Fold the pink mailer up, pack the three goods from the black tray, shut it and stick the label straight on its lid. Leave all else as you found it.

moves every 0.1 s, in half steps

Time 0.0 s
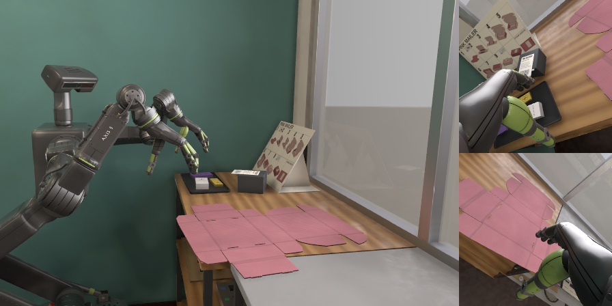C510 R461556505500600501595500531096t515488623i521606624m504606625r487607622l472604602e397566479 L462562622499600500405499470096t515512623i521394624m504394625r487393622l472396602e412553676

R498498502 L498498502
R498494502 L498494502
R498482500e500486500 L498482502e502484498
R498466500e500472500 L498468500e502470498
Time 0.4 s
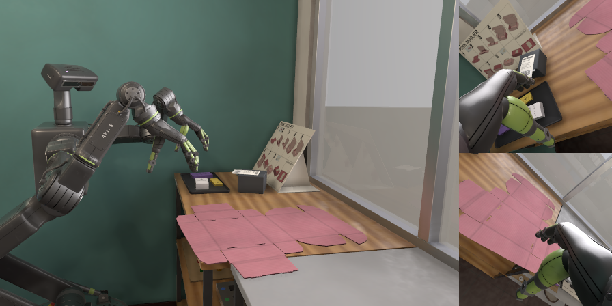C510 R461553505500600501595500531096t515488623i521606624m504606625r487607622l472604602e397565479 L462560622499600500405499470096t515512623i521394624m504394625r487393622l472396602e412552676

R498456502e500462500 L498456500e502458498
R496448503e500452500 L498450502e501452496
R496442503e500446498 L498442502e501446496
R498450502e500454500 L496450501e501452496
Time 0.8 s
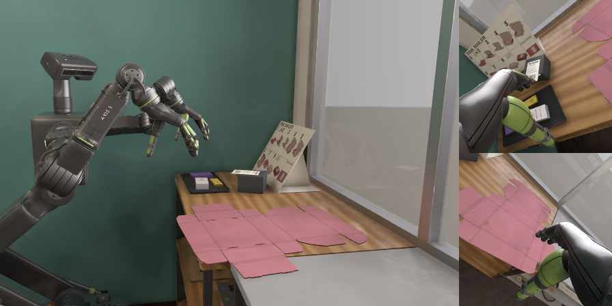C510 R461543506500600501595500531096t515488623i521606624m504606625r487607622l472604602e397554479 L463550623499600500405499470096t515512623i521394624m504394625r487393622l472396602e412542675

R498454500e500460500 L496454501e502456498
R498454500e500460500 L498456500e500456498
R498460502e500466500 L498462502e500462498
R498464502e500470500 L496466503e502468498
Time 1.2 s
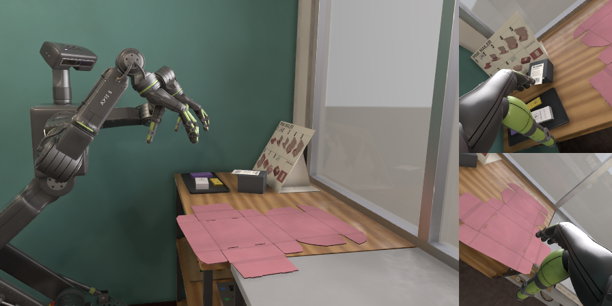C510 R461533505500600501595500531096t515488623i521606624m504606625r487607622l472604602e397545479 L463540622499600500405499470096t515512623i521394624m504394625r487393622l472396602e412532675

R496460503e500464500 L496460503e502464498
R496458501e500462500 L498458500e502458498
R496466501e500472502 L498466500e500464500
R498478502e502484502 L496480503e502476500
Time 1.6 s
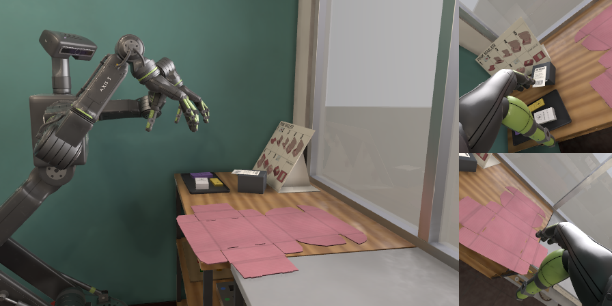C510 R461526505500600501595500531096t515488623i521606624m504606625r487607622l472604602e397537479 L462532622499600500404499470096t515512623i521394624m504394625r487393622l472396602e412524676

L496492503
hold
R496496501
hold
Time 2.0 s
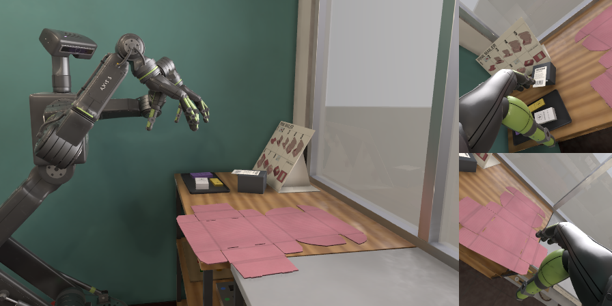C510 R461526505500600501595500531096t515488623i521606624m504606625r487607622l472604602e397536479 L462533622499600500405499470096t515512623i521394624m504394625r487393622l472396602e412523676

hold
B500499500
B500494499
B500488498
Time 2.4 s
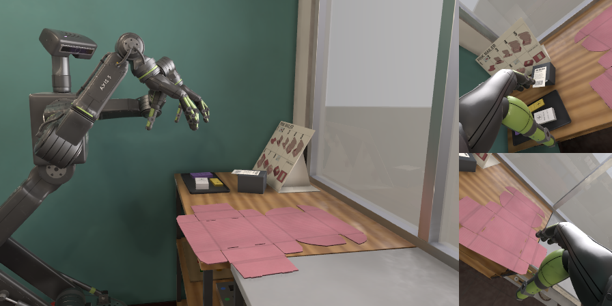C510 R461525504500600500595500531096t515488623i521606624m504606625r487607622l472604602e397536478 L463532621499600500404499470096t515512623i521394624m504394625r487393622l472396602e412523675

B500481497
B500474497
B500468496
B500463495
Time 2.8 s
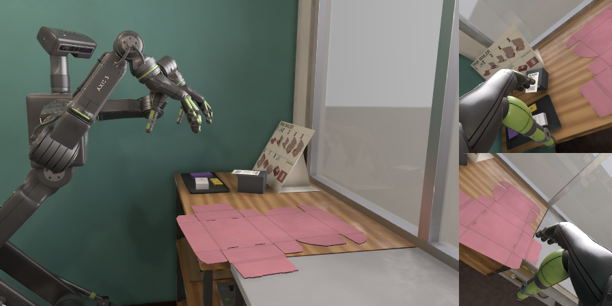C510 R464526491500600501596500530096t515488623i521606624m504606625r487607622l472604602e399537467 L467532608499600500404499472096t515512623i521394624m504394625r487393622l472396602e416523664

B500458494
B500453494
B500449493
B500447493
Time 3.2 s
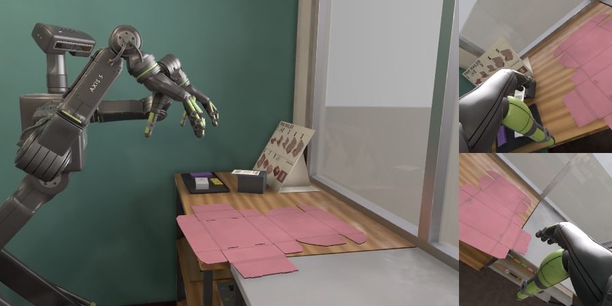C510 R468526468500600501596500528096t515488623i521606624m504606625r487607622l472604602e403537447 L473532585499600500404499473096t515512623i521394624m504394625r487393622l472396602e424523643

B499445492
B499443492
B500442492
B500443492
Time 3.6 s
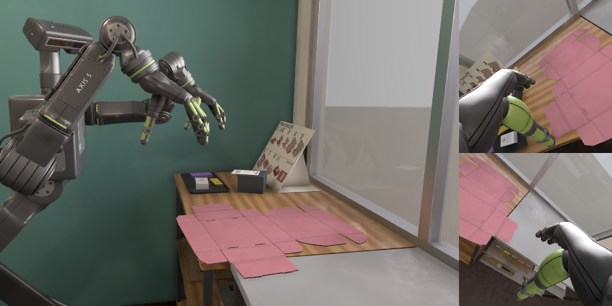C510 R472526441500600501597500525096t515488623i521606624m504606625r487607622l472604602e406536422 L480532558499600500403500476096t515512623i521394624m504394625r487393622l472396602e432523617

B500444493
B500446493
B500449493
B500453493
